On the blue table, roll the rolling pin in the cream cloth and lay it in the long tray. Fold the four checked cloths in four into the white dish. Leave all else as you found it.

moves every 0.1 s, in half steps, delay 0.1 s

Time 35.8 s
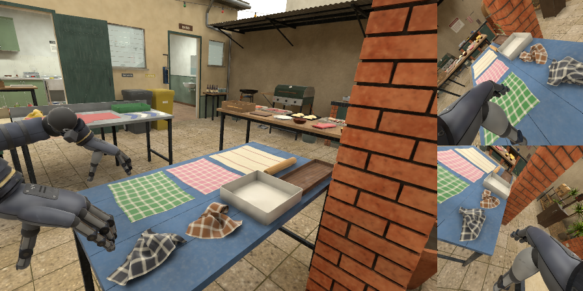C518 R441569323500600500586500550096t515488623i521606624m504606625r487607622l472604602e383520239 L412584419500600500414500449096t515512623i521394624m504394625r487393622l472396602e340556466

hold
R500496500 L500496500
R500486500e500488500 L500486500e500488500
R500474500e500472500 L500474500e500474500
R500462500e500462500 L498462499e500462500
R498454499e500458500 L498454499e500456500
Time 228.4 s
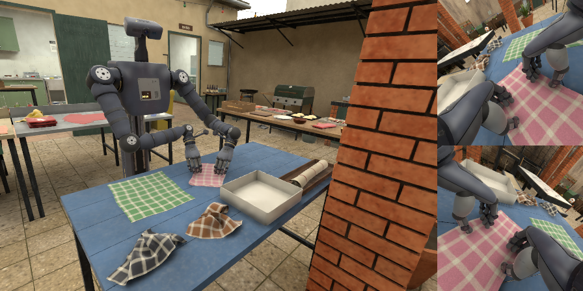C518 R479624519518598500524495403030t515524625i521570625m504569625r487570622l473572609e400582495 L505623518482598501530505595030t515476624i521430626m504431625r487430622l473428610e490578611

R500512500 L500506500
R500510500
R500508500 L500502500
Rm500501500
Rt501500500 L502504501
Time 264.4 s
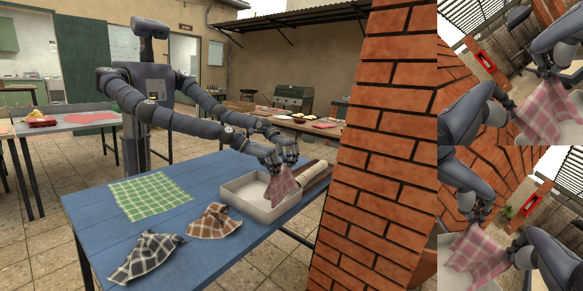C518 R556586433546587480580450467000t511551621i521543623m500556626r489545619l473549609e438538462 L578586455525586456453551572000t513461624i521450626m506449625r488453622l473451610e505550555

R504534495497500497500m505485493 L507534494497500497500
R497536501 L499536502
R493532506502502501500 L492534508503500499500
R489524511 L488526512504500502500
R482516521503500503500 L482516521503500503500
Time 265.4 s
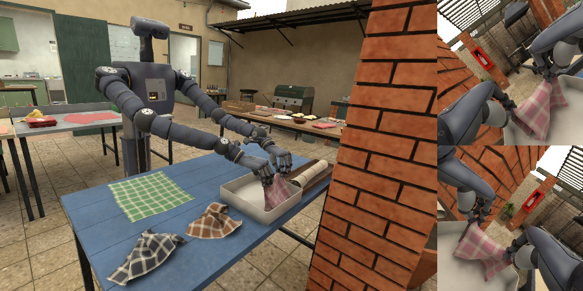C518 R549598441542589484582455464000t512551621i521543623m504557627r489545619l473549609e431546459 L571598463521589460451545574000t513461624i521450626m506449625r488453622l473451610e503561566

R480524522508500508500 L482522521508500508500
R481524520508498508500 L480524522508500508500
R481524520509498508500 L481524520508500508500
R479526519509500508500 L481526520507500509500
R479526519507500509500 L481524520507500509500
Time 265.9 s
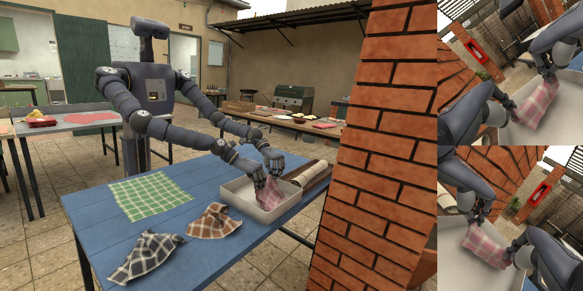C518 R544605447535593491585464462000t512551621i521543623m504557627r489545619l473549609e428548457 L565605469514593467448536577000t513461624i521450626m506449625r488453622l473451610e502566571

R481526520507500509500 L481526520508500508500
R482524523508500508500 L481524520508500508500
R480524522508500508500 L480526522509500508500
R481524520508500508500 L481524520508500508500
R481524520508500508500e495500496 L481524520508500508500
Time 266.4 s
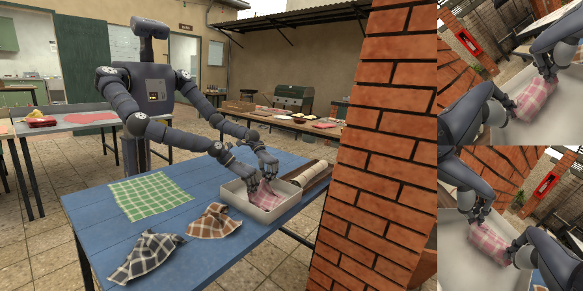C518 R537613454527596499588475459000t512551621i521543623m504557627r489545619l473549609e426550456 L559613476507596475445525580000t513461624i521450626m506449625r488453622l473451610e500569575

R482520516506500507500 L482520516506500507500
R486514512504500506500 L486514512504500506500
R492510509505500504500 L492510509503500503500
R495506507 L495506507
L497504501502500501500
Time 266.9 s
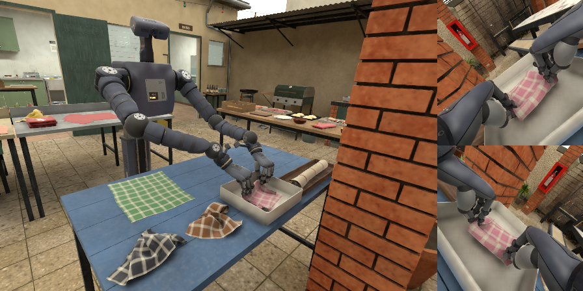C518 R534617457523597503589480458000t512551621i521543623m504557627r489545619l473549609e425550456 L556617479503598478444520580000t513461624i521450626m506449625r488453622l473451610e499572577

hold
R500500500
hold
hold
L499498502
hold
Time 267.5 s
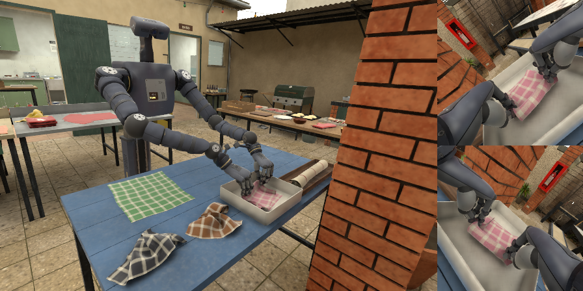C518 R534617457523597503589480458000t512551621i521543623m504557628r489545619l473549609e425550456 L556617479502598479444519581000t513461624i521450626m506449625r488453622l473451610e499571577

hold
hold
hold
L500500500
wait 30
R499502502502500501500 L499502502
R497506503 L497506503501500503500
R497508503501500503500 L497508503503502503500
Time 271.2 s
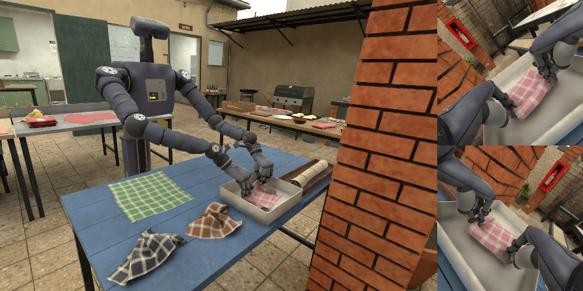C518 R534618458523597504589481458000t512551621i521543623m504557628r489545619l473549609e425551456 L555618480501598479444518581000t514461624i521450626m506449625r488453622l473451610e499571577

R496512505503500503500 L497510503503502503500
R496512505505500504500 L496512505503500503500
R496512505 L495512507503500503500
R496508505503500503500 L496510505503500503500
R497508503 L497506503
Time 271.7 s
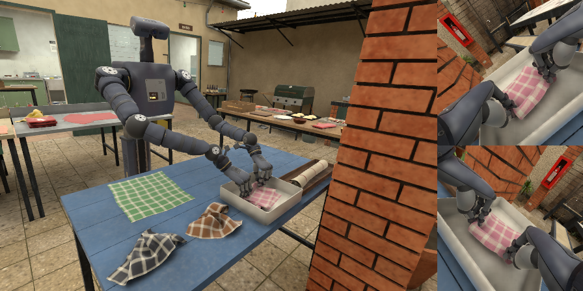C518 R533621459520598506589485458000t512551621i521543623m505557628r489545619l473549609e426551457 L554621481498598482444514581000t514461624i521450626m506449625r488453622l473451610e499571577

L497504501
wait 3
Rt508529482 Lt507462479
Rt506519489i499491495m500489494r499505501l499504501 Lt505471485i498517492m498507496r499496500l499497500
Rt504497499i500508501m500500496r499512502l498511501 Lt503492496i499499499m498495499r499486501l498488501
Rt503479503i501516502m500509498r500515502l499516501 Lt502510500i500486500m498485500r500484500l499483500
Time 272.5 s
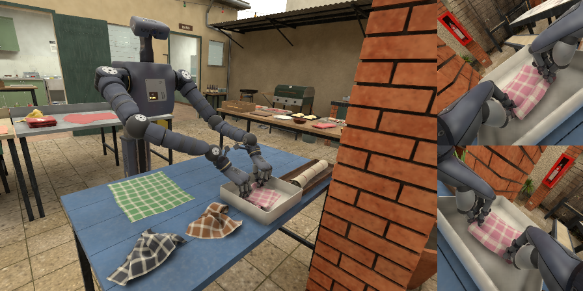C518 R532621459519598507589485458000t511551621i520544623m504558627r488548620l472552610e426551457 L554621481498598482444514581000t513461624i521449626m505449625r487450622l472449610e499572577

Rt504474504i501521502m501509498r500516501l500515500 Lt502514501i500484500m500486500r501489499l500484500
R499500502t506472505m500507499l501508499 Lt502516502i500485499m500489501r501492499l501492499
Rt503488502i500512502m500502500r500506500l501504499 Lt500507501i500494500m500496501r500495500l501496499
Rt500498500i500506501 Lt500501500i500499500m500499500
Rt499502500 Li500502500
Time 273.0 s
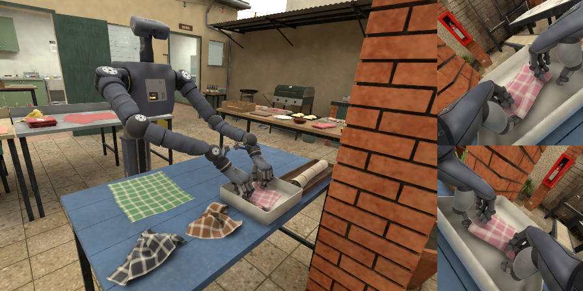C518 R532621459519598507589485458027t516525624i521566626m504568625r488567621l472569609e426551457 L554621481498598482444514581027t515474625i521432626m504433626r488433622l472431609e499572577

Ri500503500
Rt500501500
R498498499m500499500 L502498501
hold
Ri501500500 L502498501
R500498500i500499500
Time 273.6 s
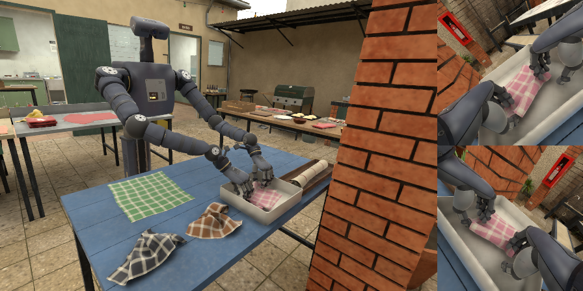C518 R532621459519598507589485458026t515526624i521568625m504567625r488567621l472569609e425551457 L554621481498598482444514581026t515473624i521433625m504433625r488433622l472430609e499571577

Ri500499500 L500498500
R498498499 L500498500
Ri500499500
L500500500502500501500
hold
hold
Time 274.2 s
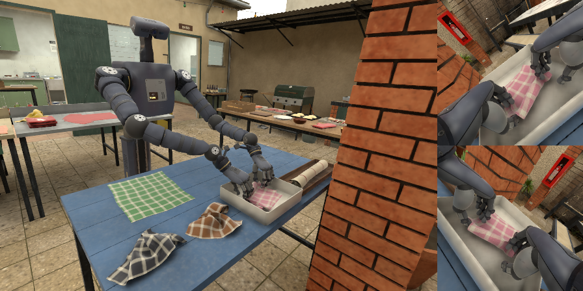C518 R532621459519598507589485458025t515526624i521567625m504567625r488567621l472569609e425551456 L554621481498599483444513582026t515473624i521433625m504433625r488433622l472430609e500571577

hold
R500496500 L499494502
R500490500 L499490502
R500480500 L499482502
R498474499 L499474502
R496466500 L500464504498500499500
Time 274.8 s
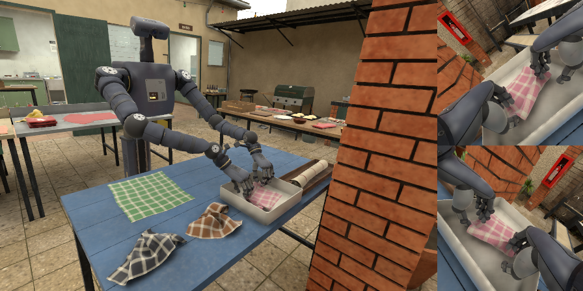C518 R532616459519598507589485458025t515526624i521567625m504567625r488567621l472569609e424550455 L554616481498598483444513582026t515473624i521433625m504433625r488433622l472430609e500571578

R493460501 L500460506
R493456501500502500500 L496460509
R491458501e495476481 L496460509
R487464501 L495462511
R482464501 L495462511500502500500
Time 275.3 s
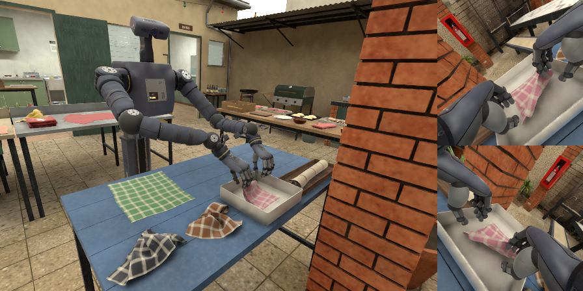C518 R530606459519598506589485457025t515526624i521567625m504567625r488567621l472569609e421544449 L554606484498598482444514581026t515473624i521433625m504433625r488433622l472430609e502570582

R477464499501502503500 L492466514
R472464499 L491464516
R470466500500502500500 L490466518499502502500e512494523
R466468499 L492468518
R461470499500502500500 L491470520500502500500
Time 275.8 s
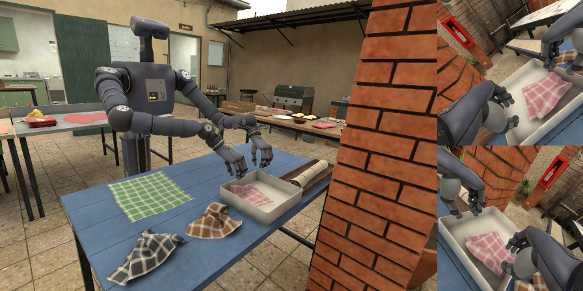C518 R521596459519598506588486455025t515526624i521567625m504567625r488567621l472569609e414541443 L551596489497598482445514582026t515473624i521433625m504433625r488433622l472430609e505569587

R461472499 L489472521
R466478499 L490476519500502500500
R470482498 L491482516
R480488500 L495490511
R489494500 L497494507
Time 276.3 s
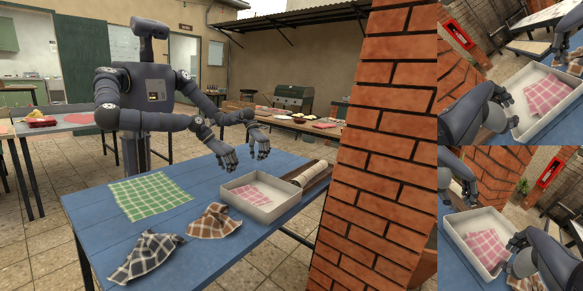C518 R513591459519598506588486455025t515526624i521567625m504567625r488567621l472569609e407539439 L549591493498598482446514583026t515473624i521433625m504433625r488433622l472430609e505569592

R496498500
R498500499
R498500499500502500500
hold
R500500500
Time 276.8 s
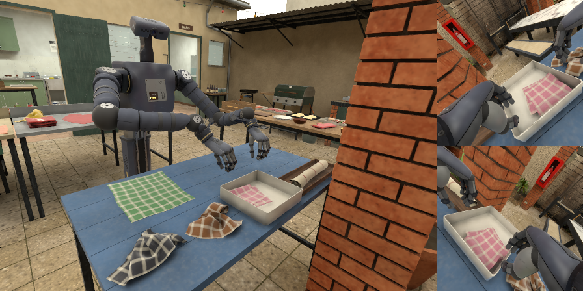C518 R512590459519598506588486454025t515526624i521567625m504567625r488567621l472569609e406539438 L549591493497598482446514583026t515473624i521433625m504433625r488433622l472430609e506569592

Rt500496500i500504500m500504500r500505500l500505500 L498500499t500504500i500496500m500496500r500496500l500496500
R494500500 L494500498
R486500496499500502500 L486500496
R471500492499504502500e481490490 L474500495503500499500
R457500488498506504500 L461498490
R443500487498506504500 L447498486504500500500
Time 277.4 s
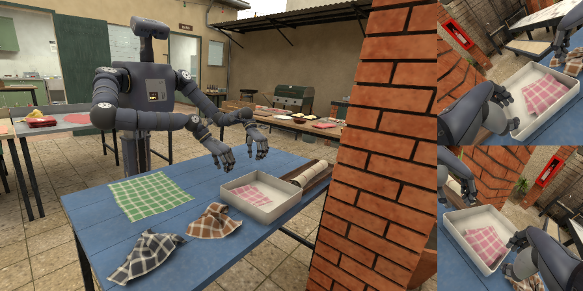C518 R506591457517598504587487452033t515523624i521570625m504571625r488572621l472574609e402538436 L544591492498598483446513583033t515477624i521429625m504429625r488429622l473426609e504570592

R431500484498508506500 L436500486507500499500
R425500481498510506500 L432500486505500498500
R426500484500510506500 L432500486505500498500
R427502487499508508500 L432502486505500498500
R427502487497508507500 L431502488505500498500
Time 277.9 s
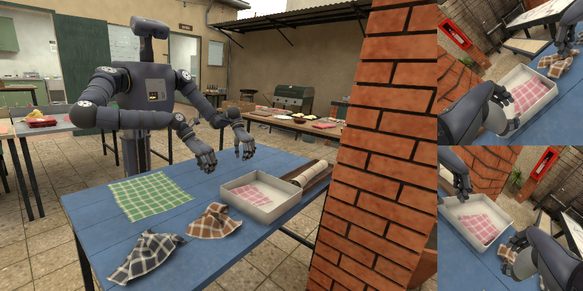C518 R488591453513599502583490446033t515523624i521571625m504571625r488572621l472574609e386536432 L527591489500599488446510583033t515477624i521429625m504429625r488429622l473426609e499574589

R427502488497510507500e446486490 L431502488505500498500
R427502488498510506500e447484493 L433502489505498498500
R429502489498508506500 L431502488507498499500
R428504491499508508500 L430502490507500499500
R428504491497508507500 L430502490505500498500
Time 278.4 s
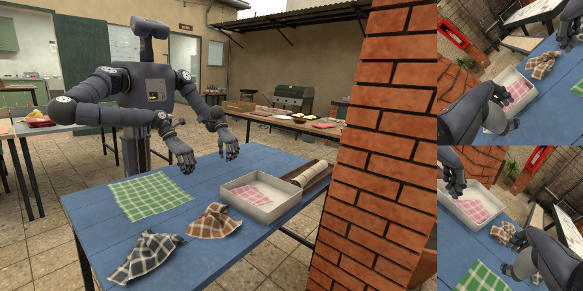C518 R468591450508600498579493439033t515523624i521571625m504571625r488572621l472574609e370533431 L508591486502600493445507583033t515477624i521429625m504429625r488429622l473426609e493578583

R428504491498508506500 L432504491504500500500e493502482
R429506494500506504500 L431504493e504494484
R429508494 L433508493502502501500
R428512496501502503500 L431512495504502502500
R427516497503502503500 L431516495504502502500
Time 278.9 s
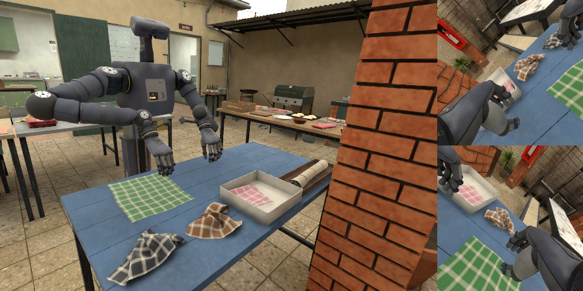C518 R445594448503600497575496434033t515523624i521571625m504571625r488572621l472574609e352529433 L487594484502600497446504584033t515477624i521429625m504429625r488429622l473426609e490580578

R430520496 L431518495
R429524498501502503500 L430522496501502503500
R428526500501502503500 L432526497
R428526500 L432528497502502501500
R429528503504502502500 L429530498504502502500
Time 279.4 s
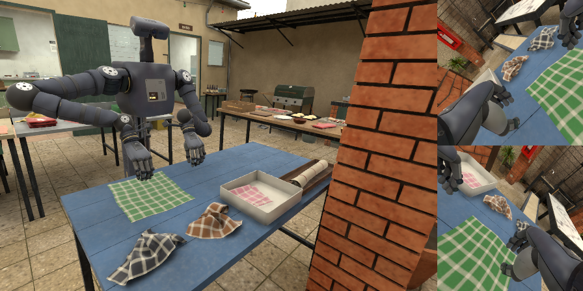C518 R427599448502600498575498433033t515523624i521571625m504571625r488572621l472574609e335522439 L470599483501600498447502585033t515477624i521429625m504429625r488429622l473426609e480584575

R432530502 L431530499
R441528501501500503500 L442526499502502501500e474508494
R454520502501500503500 L454520500
R471514503 L471514501
R484508502 L484510502
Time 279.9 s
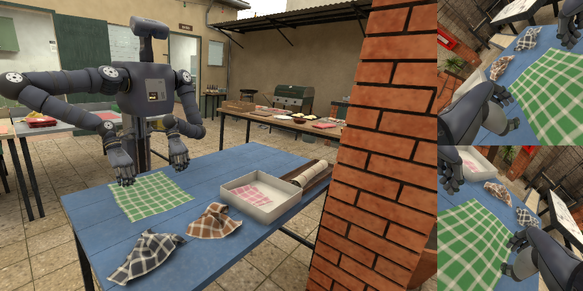C518 R411606448500600500574500433033t515523624i521571625m504571625r488572621l472574609e327516444 L454606483500600500448500585033t515477624i521429625m504429625r488429622l473426609e472587573

L494504500
R498502499 L498500499
hold
hold
R499502502 L499504502
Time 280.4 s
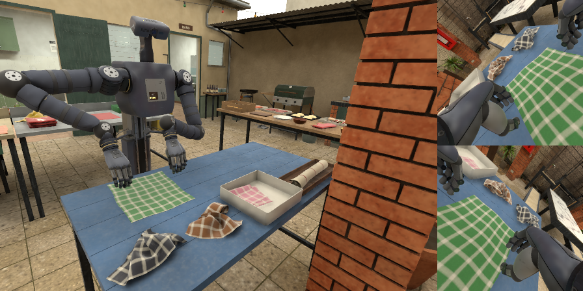C518 R410607448500600500574500433033t515523624i521571625m504571625r488572621l472574609e326515445 L452607483500600500448500585033t515477624i521429625m504429625r488429622l473426609e472587573

R499508502 L497508501
R497516501 L497516501
R496524500 L496526500
R495534502500502500500 L495536502
R492540503 L492540503499500502500
